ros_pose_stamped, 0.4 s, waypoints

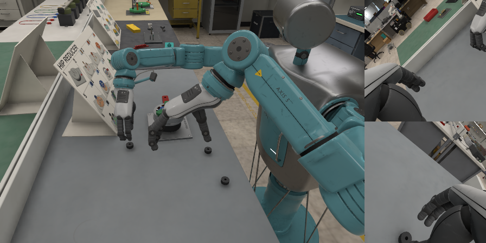R 668 6 918, -1 -1 -100, 23 97 -1, 36, tips 15 21 124, 24 72 126, 6 71 125. L 541 233 1061, 1 0 -100, -100 0 -1, 96, tips 15 12 123, 21 -106 124, 4 -106 125. Base. Camera 620 642 1409, -16 -80 -58, -99 17 3
right_pose: {position: {x: 0.6677, y: 0.0058, z: 0.9179}, orientation: {x: -0.117, y: -0.993, z: 0.004, w: 0.004}}
right_gripper: {position: 0.0356}
right_thumb: {thumb_x: 0.0151, thumb_y: 0.0208, thumb_z: 0.1242}
right_index: {index_x: 0.0236, index_y: 0.0715, index_z: 0.1257}
right_middle: {middle_x: 0.0063, middle_y: 0.0713, middle_z: 0.1251}
left_pose: {position: {x: 0.5405, y: 0.2330, z: 1.0608}, orientation: {x: -0.708, y: 0.706, z: -0.003, w: 0.002}}
left_gripper: {position: 0.0960}
left_thumb: {thumb_x: 0.0152, thumb_y: 0.0120, thumb_z: 0.1231}
left_index: {index_x: 0.0212, index_y: -0.1057, index_z: 0.1242}
left_middle: {middle_x: 0.0041, middle_y: -0.1062, middle_z: 0.1253}
base: {forward: 0.0000, left: 0.0000, turn_left: 0.000}

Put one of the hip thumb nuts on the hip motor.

right_pose: {position: {x: 0.6707, y: 0.0063, z: 0.9055}, orientation: {x: -0.118, y: -0.993, z: 0.003, w: -0.001}}
right_gripper: {position: 0.0337}
right_thumb: {thumb_x: 0.0151, thumb_y: 0.0220, thumb_z: 0.1243}
right_index: {index_x: 0.0237, index_y: 0.0715, index_z: 0.1256}
right_middle: {middle_x: 0.0063, middle_y: 0.0716, middle_z: 0.1249}
left_pose: {position: {x: 0.5403, y: 0.2323, z: 1.0609}, orientation: {x: -0.708, y: 0.707, z: -0.003, w: 0.002}}
base: {forward: 0.0002, left: 0.0001, turn_left: 0.000}
